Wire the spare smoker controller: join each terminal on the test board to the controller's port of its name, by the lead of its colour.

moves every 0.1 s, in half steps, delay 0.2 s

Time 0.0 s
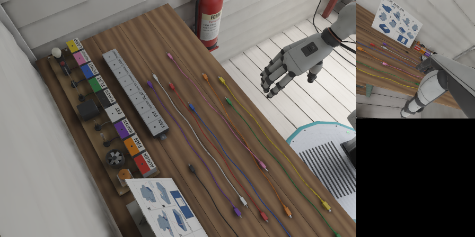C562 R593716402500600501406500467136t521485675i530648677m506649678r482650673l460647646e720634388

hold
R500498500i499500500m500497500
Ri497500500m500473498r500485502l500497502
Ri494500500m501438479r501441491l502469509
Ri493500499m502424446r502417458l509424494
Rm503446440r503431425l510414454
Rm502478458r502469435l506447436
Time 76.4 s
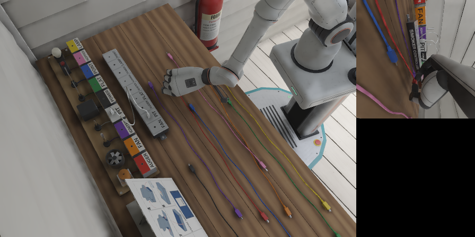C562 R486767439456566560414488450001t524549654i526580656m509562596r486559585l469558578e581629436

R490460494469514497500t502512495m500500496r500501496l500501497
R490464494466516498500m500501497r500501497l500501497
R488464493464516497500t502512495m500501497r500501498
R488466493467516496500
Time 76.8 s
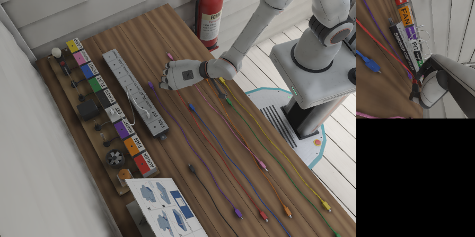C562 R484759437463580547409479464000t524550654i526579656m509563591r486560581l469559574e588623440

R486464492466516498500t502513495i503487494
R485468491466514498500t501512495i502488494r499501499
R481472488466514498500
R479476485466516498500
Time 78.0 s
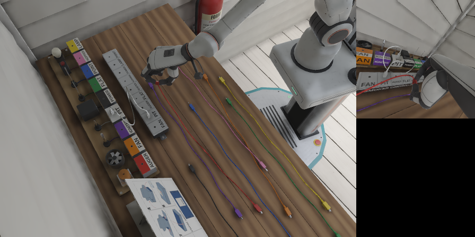C562 R471748424475596488404477514000t523550654i526579657m509564589r485561580l469559573e590622447

R475502480466516498500t504525486i505476484m500500501
R476506478466516498500
R478510479466516498500
R478514482466516498500
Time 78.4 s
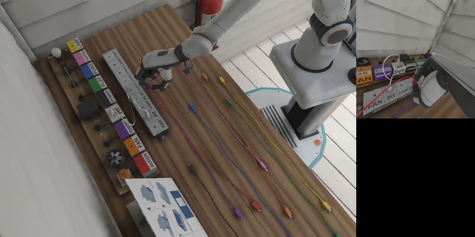C562 R465748418474591467406485531000t523550654i526579657m509564589r485561580l469559573e584625447

R482522487465516500500
R487530490467514501500
R494536494477510500500
R498536496487506499500
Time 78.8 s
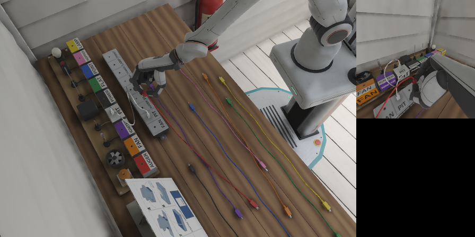C562 R460753413471580448410496544000t523550654i527579657m509564589r485561580l469559573e577630447

R501526498t504523488i504477485m500500499
R502514501t503519490i503481488m500500498r500501498l500501499
Rt503515493i502485491m500501497r500501497l500501498
Rt502511495i501489494
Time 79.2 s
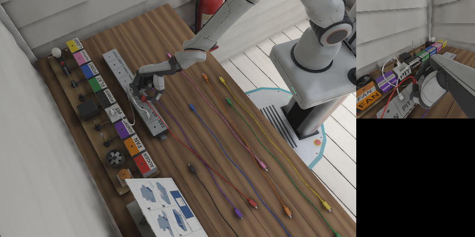C562 R459759412469575442412500547000t523550654i527579657m509564589r485561580l469559572e573634446

Rm499500500r500501500l501500500
Rm500499502r500500501
R500498500
R497502493
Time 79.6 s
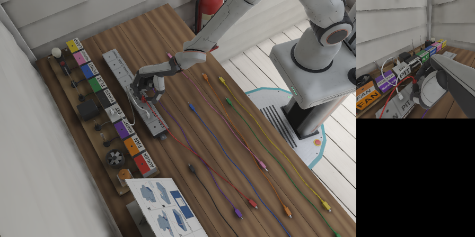C562 R459760412469576442412500547001t523550654i526579657m509565587r486562578l468560571e573634446

R494508487500502500500
R493514484502502501500
R494520487
R497520493
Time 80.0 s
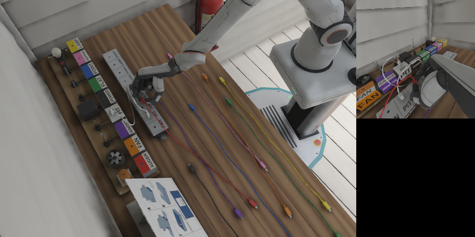C562 R457761410469576443412500548001t523550654i526579657m509564588r486561578l468560571e571635445

R499514497502500501500
R502510501t502513494i502487493m500500501r500500501l501499501
R502512501t502516493i503485492
Rt503519491i504483490
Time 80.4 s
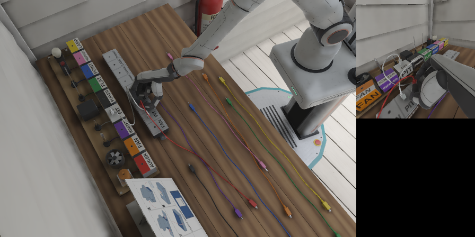C562 R456764408468576444412499548001t524549654i526579657m509564588r486561578l468560571e569637443

Rt503521490i504481489
Rt503524489i504479487
Rt503526487i505477485
hold
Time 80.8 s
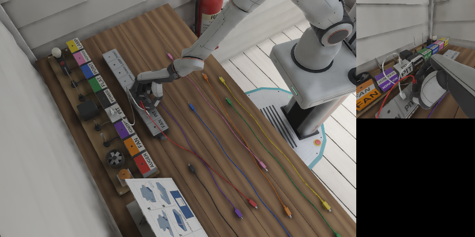C562 R457765408468576444412499548001t524549654i526579657m509564589r486561580l469559572e569638443

R500506500t504526487
R499512497
R499516497500502500500
R501522498
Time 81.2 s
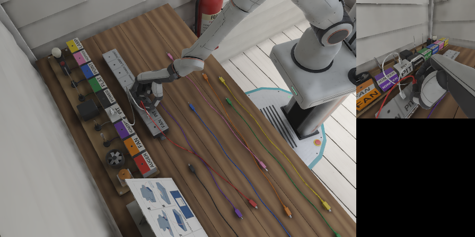C562 R457765408468576444412498548001t523550653i526579657m509564589r486561580l469559572e569638443

R501526498
R498528499
R500524500
hold
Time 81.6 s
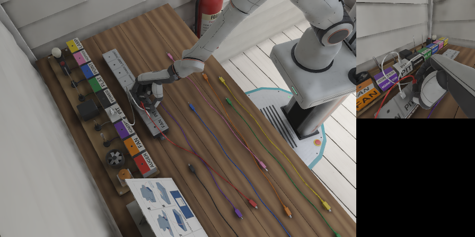C562 R456766408467576444412498548001t523549653i527579656m509564589r486561580l469559572e568639443

R501524498
hold
R501524498499500497500
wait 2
R501516498
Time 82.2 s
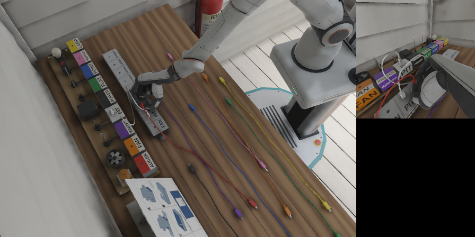C562 R456766408468576444412499548001t524549653i527579656m509564589r486561580l469559572e568639443

R500508500
R502500501
R502492501
Ri505476484
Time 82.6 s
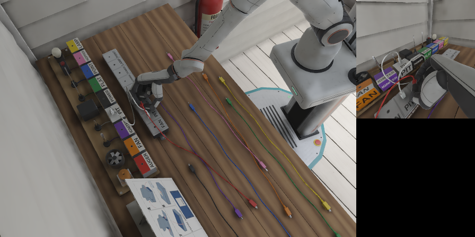C562 R457766408468576444412499548001t523549654i526579656m509564589r486561580l469559572e569638443

hold
hold
R500500500
R500508500
R500516500
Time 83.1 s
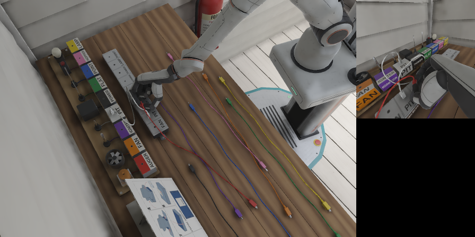C562 R457766408468576444412499548001t523550654i526579657m509564589r486561580l469559572e569638443

R500522500
hold
hold
R503516499t504520491i504482489
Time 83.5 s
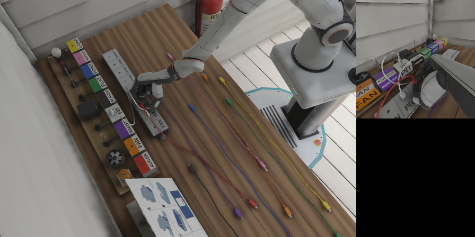C562 R456766408468576444412498548001t523549653i526579656m509564589r486561580l469559572e568639443

R503512499t501507498i501493497
R503508499t500499500i500501500
R502502501t500499500
R503500499t500498500i500502500
R503496502t500498500i500503500
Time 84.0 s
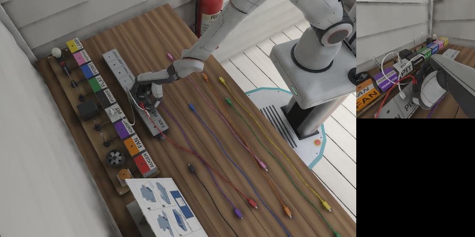C562 R456766408468576444412499548003t523547654i526580656m509564589r486561580l469559572e569638443

R508490510t500494501i499508500m500499502r500499502l500499502
R516480519t501495500i499508500m500499508r500500505
R527454521500496500500t501498500m500499508r500499506l501497507
R537432513500490500500t501502500m499500509r500499504l501499504
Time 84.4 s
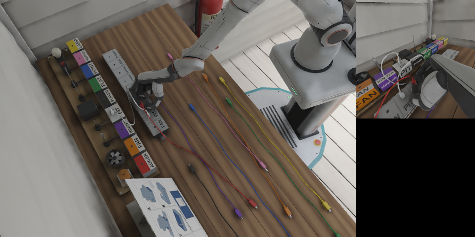C562 R459763411468576444412499548012t523542654i525588656m509563594r486561583l468558574e570636444

R545422488502482501500m499499508r500496506l501498507
R551430459503476499500m500500503r500498506l501499506
R559450438503472499500m500500503r500498506
R567470429503472499500m500500503r500500503
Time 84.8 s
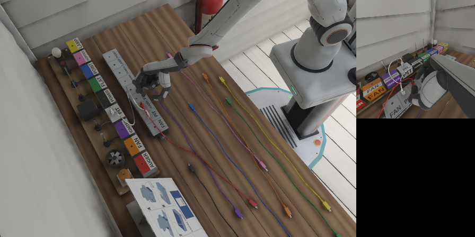C562 R467749408474577442407498538010t524544654i525589656m509562602r486557590l469556582e583626447

R575486424501472498500m500500503r500500502
R576492422500470500500m500500502l500500501
R575498424500470500500
R576498422500470500500
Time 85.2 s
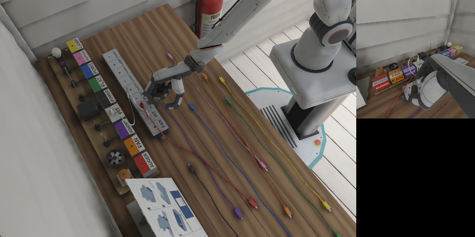C562 R483745391486578439402497518010t524544654i525589656m509562605r486557593l470555584e591621445

R576500422501470498500
R576500422501470498500
R575500424500470500500
R576498422502470501500
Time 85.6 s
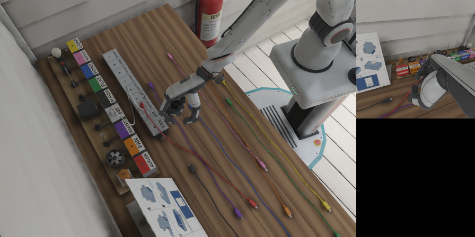C562 R500745374499579439400497497010t524544654i525589656m509562605r486557593l469555585e595620441

R577498425503470499500
R578498423501470498500
R576500422500472500500
R575500424500472500500
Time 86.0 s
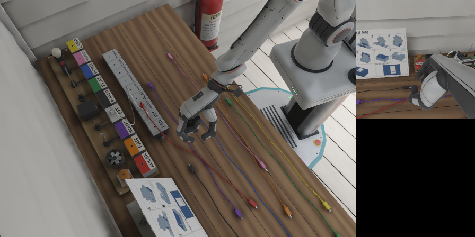C562 R517745357512581442403497475010t524544654i525589656m509562605r486557593l469555585e599619437

R576500422501470498500
R574502426501470498500
R575508424502470501500
R572518425502472501500
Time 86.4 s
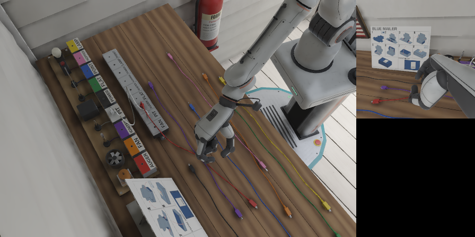C562 R533746340524582448411497455010t524544654i525589656m509562605r486557593l469555585e601619432

R569534430500472500500
R562546437500474500500
R548554452500478500500
R535556465500482500500
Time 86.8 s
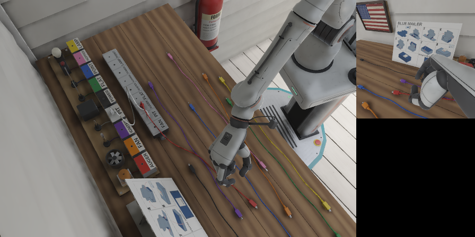C562 R550754323534583456423498436010t524544654i525589656m509562605r486557593l469555585e598624423

R524548477498488499500
R517536484498494499500
R511524493
R507510497499500502500
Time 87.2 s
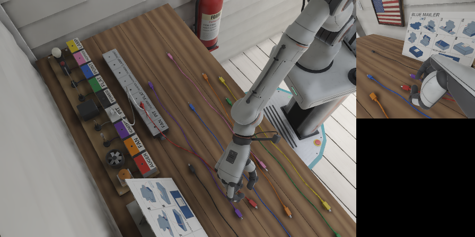C562 R555765318538583460429499430010t524544654i525589656m509562605r486557593l469555585e593631414

R503502499
hold
hold
hold
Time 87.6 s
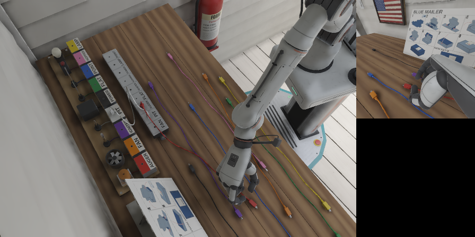C562 R556766317538583459429498430010t524544654i525589656m509562605r486557593l469555585e593632413

R509510494500498500500
R517522487
R523532481500498500500
R523534481498498499500
R517532487498498499500
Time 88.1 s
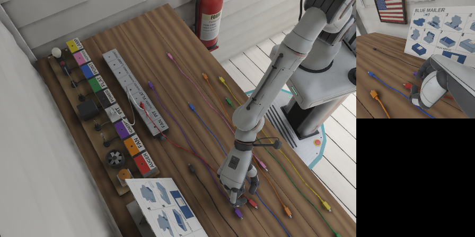C562 R558769315539583460430498429010t524544654i525589656m509562605r486557593l469555585e592634409

R508526495499498502500
R504516500
R502508501
Rt500500501
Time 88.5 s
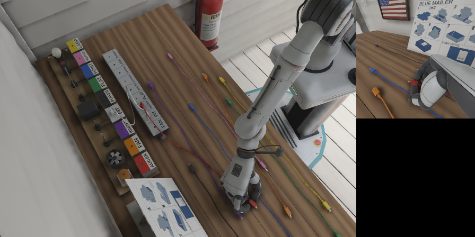C562 R561776312539583460431498427010t525545654i525589656m509562605r486557593l469555585e590638406

Rt499499501
Rt499502500i500498499m500500499r500500499l501500499
Rt499504499i500495498m500499495r500500496l501501496
Rt500505499
Rm500500495r500500496l501501496
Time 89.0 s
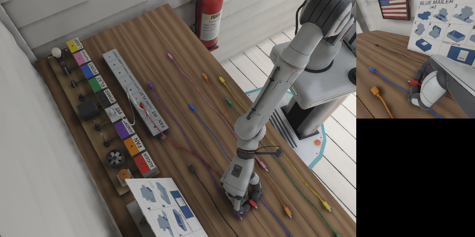C562 R561776312539583460431498427008t526546653i525587655m509562603r486557592l470556583e590639405

Ri500499500m500500495r500500496l501501496
R502502504t499501501r500500496
Rt499501501i500499501m500500496r500501496l500501497
Rm500500496r500501496l500501497
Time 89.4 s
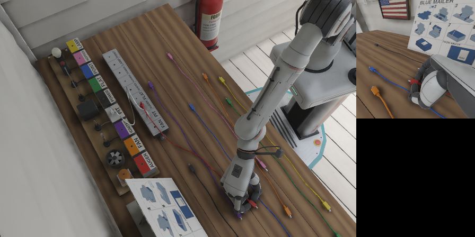C562 R561776312539583460431498427003t526549652i526584654m509562597r486557587l470557579e590639405

Rt498501501m500500496r499501496l500501497
R501496503t498502501i500499500m500501497r499501497l500501497
R501488503i500498500m500502498r499502498
R501476503t499502500
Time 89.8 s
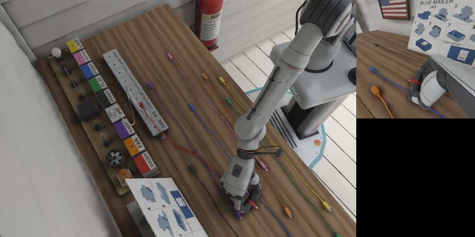C562 R561776312539583460431498427002t526550653i526584655m509562592r486558582l469559574e590639406

R502466504t500501500m500500501r500501501l501499501
R502470501i500499500m500499503r500500502l501499502
R502482501m500499504r500499503l501499503
R502492501r500499503
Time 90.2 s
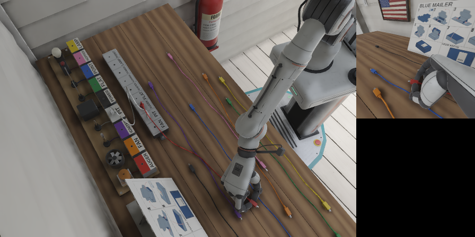C562 R561771312539583460431498428001t524550654i526583656m509563592r486560582l470558575e592635408

R501494503m500500502l500499502
Rm500500502
R501498503
hold
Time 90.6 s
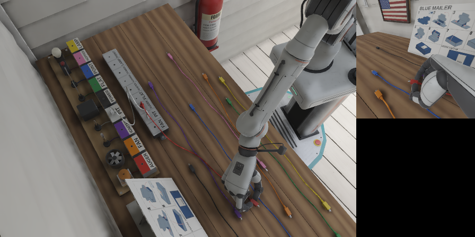C562 R561770312539583460431498427001t524550654i525583656m509562595r486559585l469557577e593635408

hold
R499486502499498502500t501504498i501496498r500500501l501500501
R495470504500496504500t501508497i502492496m500500499r500501499l501500500
R486450508500492512500t501511496i502489495m500501497r500501497l501501498
R478434510499486521500m500500496r500501496l501501497
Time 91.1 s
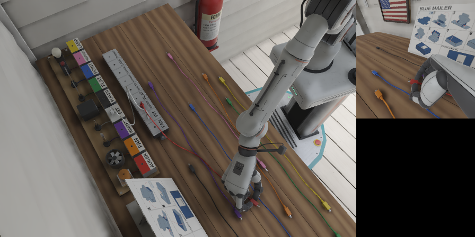C562 R560768312539583460432497427000t525551653i526583656m509562596r486558586l469557578e594633410

R472426511499482528500t501512495i502487494m500500496r500501496l500501497
R469424512498480529500t501511495i502489494m500501496l500501497
R469426512498478529500t501510496i502490495r499501497
R467430512498478529500t501511495i502489494r499501498
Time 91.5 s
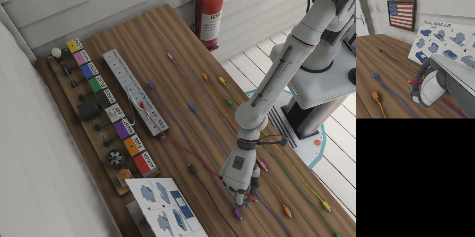C562 R554754314528589464442486420000t524552654i526582656m509562592r486560582l469558574e598626418

R461432514498480529500m500501499l500501499
R456438518498480529500r500501499
R448446520498480529500
R443454521498480529500t502512494i503487493
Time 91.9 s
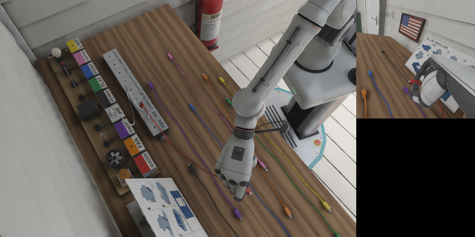C562 R544738317510594466463472412000t524552654i526582656m509564589r486561579l468560572e601621425

R434464523498480529500t502515493i503485492
R432472526499478528500t502517491i503483490
R430482525498480527500t503520490i504480488
R430490525497480528500t504522488i505478486
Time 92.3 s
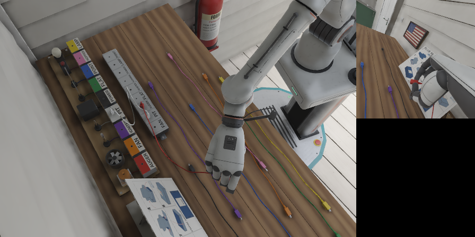C562 R529730322494594466485466407000t524552654i526582656m509564589r486561579l468560572e599621428

R429494527498480529500t504523488i505477486
R429496527498482529500t503523487
R428498526498482529500
R428498526497480531500
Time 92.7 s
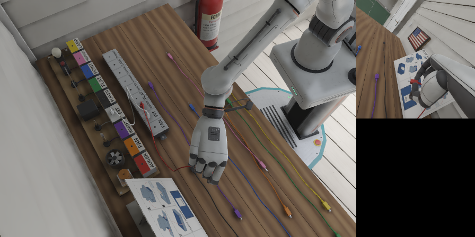C562 R514728327480591463505464407000t525552654i526582656m509564589r486561579l468560572e591625429

R429498527497480531500
R431498528498482529500
R427498528498482529500
R427500528498480529500
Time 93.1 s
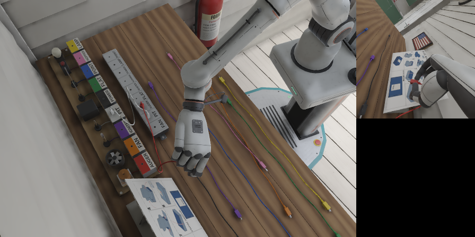C562 R495728333464583458530467410000t525552654i526582656m509564589r486561579l468560572e582630430

R429504527498480529500
R430508525498480529500
R432516526497480531500
R435526526496482530500
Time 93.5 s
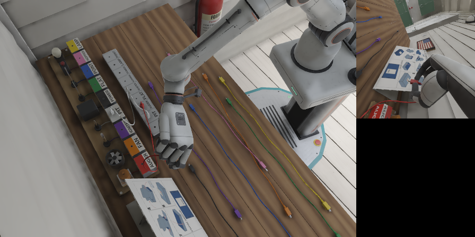C562 R478729338454573450551476417000t525552654i526582656m509564589r486561579l468560572e572639431

R443540521498482529500
R454552518498482529500
R465558516498484527500
R473556514499488521500
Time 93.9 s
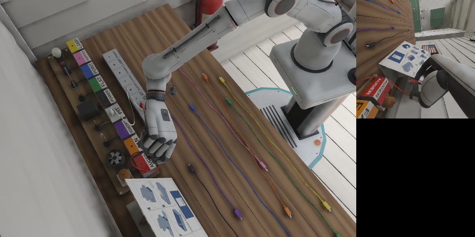C562 R466735342447563443565486425000t525552654i526582656m509564589r486561579l468560572e562651431

R483548508500492512500
R492540505499496506500t502520490i504480488m500500499
R499524502t502515493i503484491
R502512501500502500500t501511495i502488493m500500498r500501498l500500499
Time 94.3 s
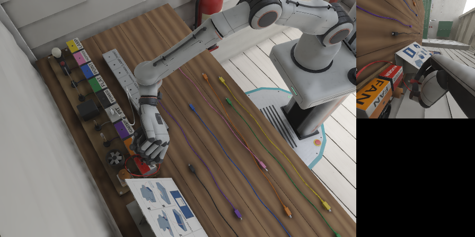C562 R460748344445555437573495432000t525552654i526582656m509564589r486561579l468560572e556661431

Rt501509496i501490494m500500499r500501499
Rl501500500
Rm500500501
hold
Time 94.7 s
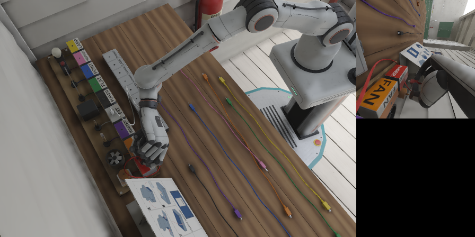C562 R460750344445555437573495431000t524552654i526582656m509564587r486562578l468560571e555661431

hold
R501504503
R501512503498500499500
R501518503497500498500
R501518503497500498500
